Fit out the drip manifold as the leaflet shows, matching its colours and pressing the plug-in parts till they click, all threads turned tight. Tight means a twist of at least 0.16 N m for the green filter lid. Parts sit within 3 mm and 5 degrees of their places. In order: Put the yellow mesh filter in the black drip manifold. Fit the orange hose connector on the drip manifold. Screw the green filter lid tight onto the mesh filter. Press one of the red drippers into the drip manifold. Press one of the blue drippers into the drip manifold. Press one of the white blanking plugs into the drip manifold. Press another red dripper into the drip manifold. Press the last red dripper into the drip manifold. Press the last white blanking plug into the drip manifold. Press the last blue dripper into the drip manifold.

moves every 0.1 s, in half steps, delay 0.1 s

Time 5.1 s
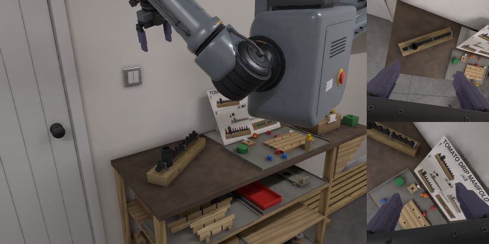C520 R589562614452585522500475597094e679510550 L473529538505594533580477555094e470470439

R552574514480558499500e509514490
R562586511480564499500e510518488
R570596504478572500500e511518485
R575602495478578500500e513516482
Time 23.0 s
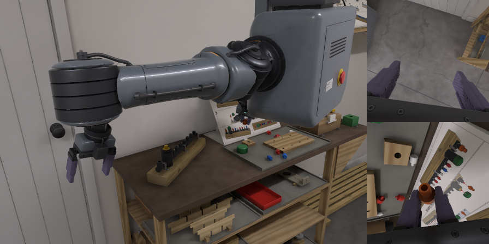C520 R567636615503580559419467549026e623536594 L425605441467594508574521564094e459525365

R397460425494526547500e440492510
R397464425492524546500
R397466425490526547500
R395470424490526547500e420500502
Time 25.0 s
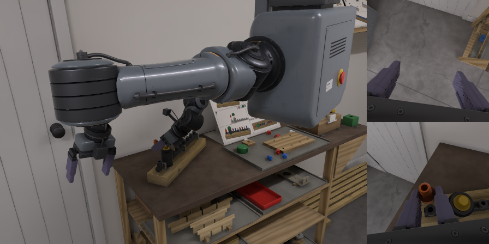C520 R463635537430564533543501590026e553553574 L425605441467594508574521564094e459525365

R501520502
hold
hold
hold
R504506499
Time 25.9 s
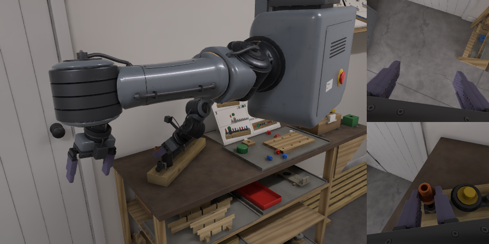C520 R465641536431564533543500590026e553554573 L425605441467594508574521564094e459525365

R504524499
R500520500
R501522502
R503524501
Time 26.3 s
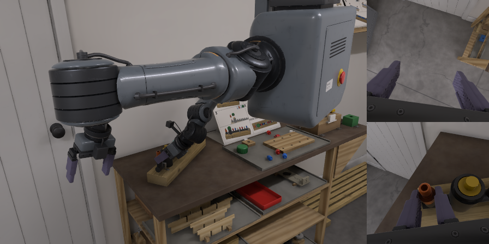C520 R466644536431564533543500590026e551555571 L425605441467594508574521564094e459525365

R504526500
R504528500
R506526500
hold
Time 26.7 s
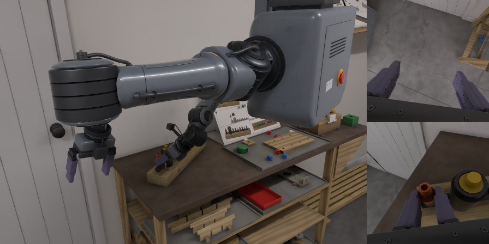C520 R466646536430562534543500590026e551556570 L425605441467594508574521564094e459525365

hold
R504514500
R503504501
R503502501
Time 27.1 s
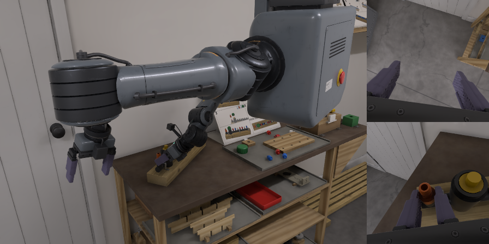C520 R466646536430563533543500590026e551556571 L425605441467594508574521564094e459525365

hold
hold
hold
R503502501500500500510
hold
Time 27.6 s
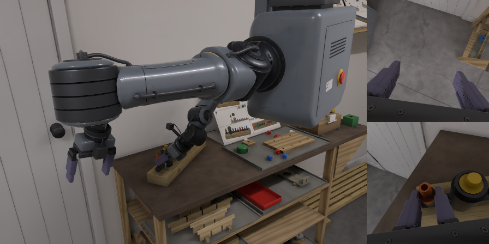C520 R466646536430564533543500590026e551556571 L425605441467594508574521564094e459525365

hold
hold
hold
R497500499499500498500
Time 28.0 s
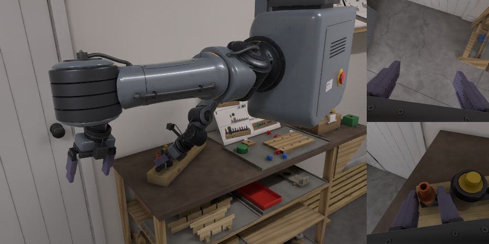C520 R466646536430564533543500590036e551556571 L425605441467594508574521564094e459525365

hold
R500498500
hold
hold
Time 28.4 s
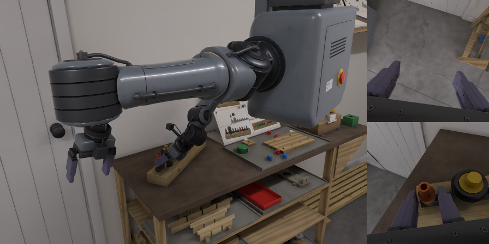C520 R466646536431564533543500591036e551556571 L425605441467594508574521564094e459525365

hold
R500488500
R502476499
R504468499
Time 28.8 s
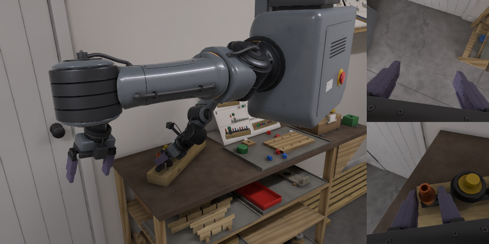C520 R466642536431564533543500590036e552555572 L425605441467594508574521564094e459525365

R505462496
R506460498
R506460500500500500532
R510458503
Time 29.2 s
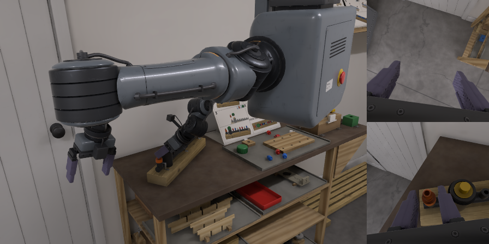C520 R467635536431564533542500591036e555554575 L425605441467594508574521564094e459525365

R516458515500498496500
R537470546499496485500
R559486576498494477500e563470549
R579500590496492474500e578458554
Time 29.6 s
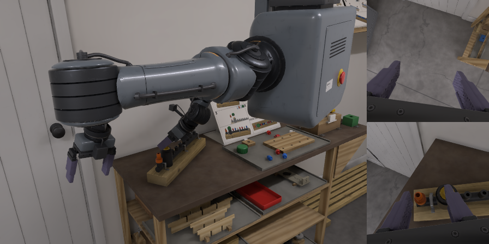C520 R475628545436571530540497592068e565550583 L425605441467594508574521564094e459525365

R590510590495490470500
R599518587494490468500
R603518581494490468500
R607518575495488470500
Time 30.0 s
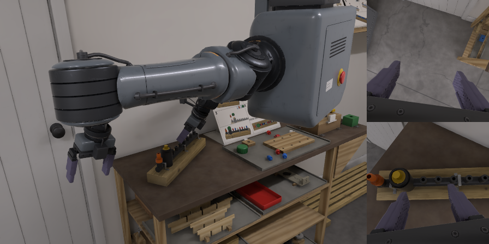C520 R497631564452585523531492595068e585543592 L425605441467594508574521564094e459525365

R610518570493488471500e584470518
R616516563492488469500
R618514558492488469500
R623518554491486469500
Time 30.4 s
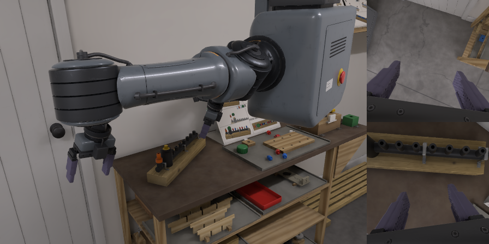C520 R522635578471595514520491598068e604537595 L425605441467594508574521564094e459525365

R623516550489486472500
R625518543489486472500
R623522537491488471500
R614530530491490476500e544496492
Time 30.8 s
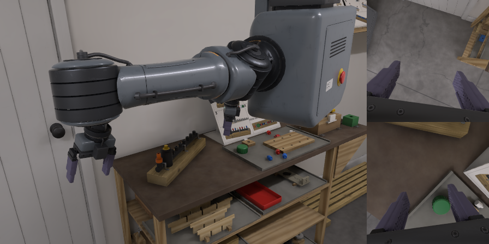C520 R549639587491599505508496600068e620535594 L425605441467594508574521564094e459525365

R596538522492492479500
R561548514495494487500
R526554505
R504548500
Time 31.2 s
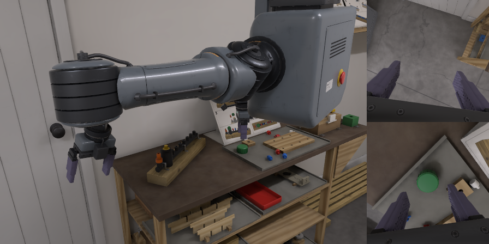C520 R564649591501600500503500600068e624537593 L425605441467594508574521564094e459525365

R500536500
R500518500
hold
R500500500
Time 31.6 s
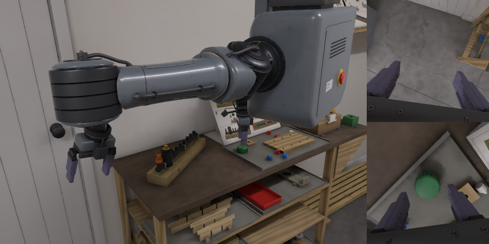C520 R564653591501600500503500600068e622539594 L425605441467594508574521564094e459525365

hold
R500502500
R500506500500494500500
R500512500500486500500
R499522498500474500500
R499530498498466501500
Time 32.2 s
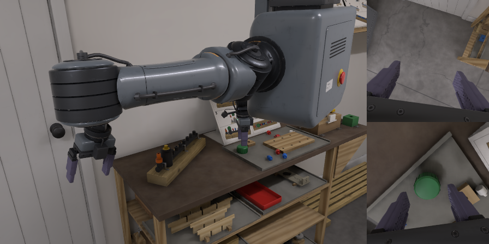C520 R564655591501600500496500600068e621541594 L425605441467594508574521564094e459525365

R500534500499472503500
R500532500501482502500
R500528500
R499518498500498500474
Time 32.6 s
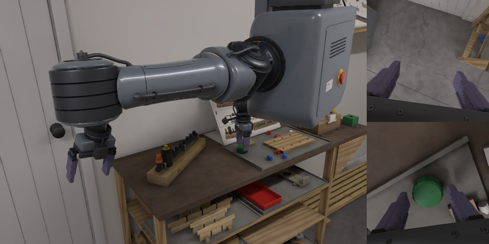C520 R564663590500600500478500597068e618543594 L425605441467594508574521564094e459525365

R500510500
hold
hold
hold
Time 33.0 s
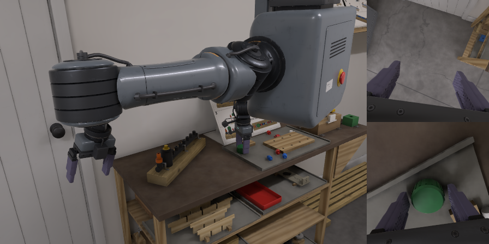C520 R564665590500600500477500597054e618544594 L425605441467594508574521564094e459525365

hold
hold
hold
R500488500
R500474500
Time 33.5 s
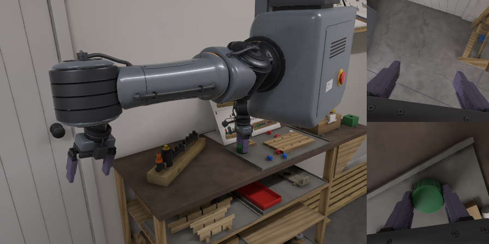C520 R564664590500600500477500597051e618544594 L425605441467594508574521564094e459525365

R495458498500498500500e507476502
R485448493500494500500
R457440482500482500500
R430438468499468498500
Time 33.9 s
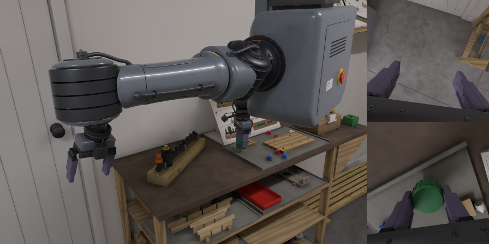C520 R561654589499600500474500597051e618539594 L425605441467594508574521564094e459524365

R410440459499456498500
R400444454500450500500
R399448453500450500500e397474498
R396452451500450500500
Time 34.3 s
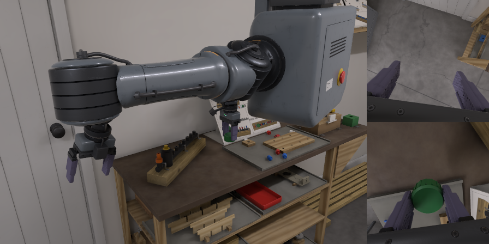C520 R538640579500600500440500580051e599534595 L425605441467594508574521564094e458524366

R393456453500450500500
R394460452500450500500
R392462451500450500500
R392466451500450500500
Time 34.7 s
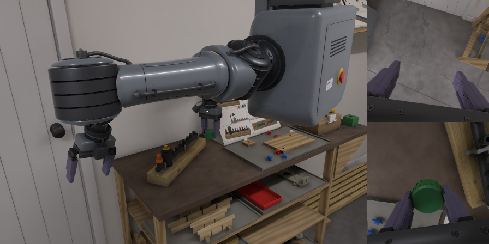C520 R518632570500600500417500555051e576529590 L425605441467594508574521564094e458524366

R389468450500450500500
R392474451500450500500
R389478450501450502500e401478430
R390486452501452502500e408486426
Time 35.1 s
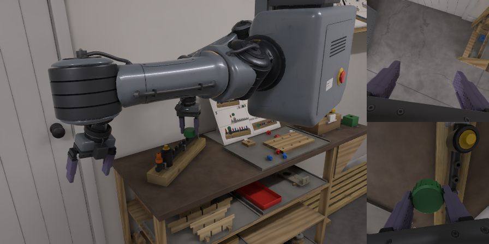C520 R490625557500600500401500515051e554525578 L425605441467594508574521564094e458525366

R402502456500462500500e419502426
R422516463498474501500
R454526479501486502500
R485528493501496502500
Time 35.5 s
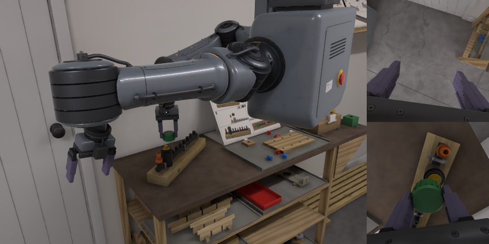C520 R474627550500600499400500494051e539527563 L425605441467594508574521564094e459525365

R500520500
R501506502500500500500
hold
hold
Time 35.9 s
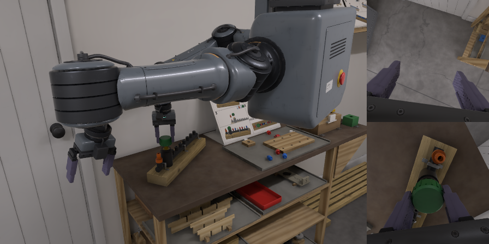C520 R473630550500600500400500493051e539529563 L425605441467594508574521564094e459525365

R501510502
R501520502
R502524499
R500524500
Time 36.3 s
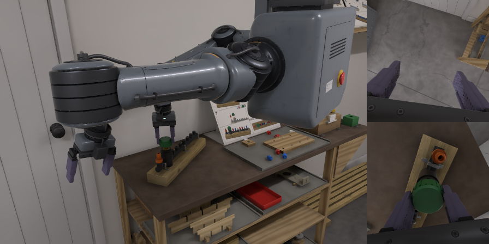C520 R473634550500600500400500493051e538531562 L425605441467594508574521564094e459525365

R500522500
R500516500
R500508500
hold
